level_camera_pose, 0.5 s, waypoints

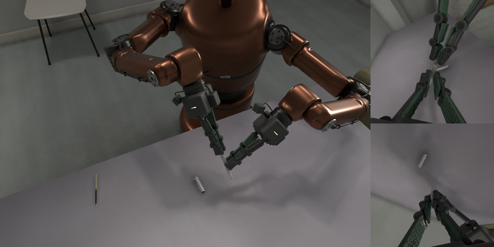R 95 681 475, 38 80 -47, 37 34 87, 9. L 135 723 450, -71 58 -40, -5 53 85, 10. Camera 1585, 0 77 64, 100 1 0
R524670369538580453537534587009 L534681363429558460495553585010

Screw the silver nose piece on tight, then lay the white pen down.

R524670369538580453538533586015 L534681362429558460495553585000
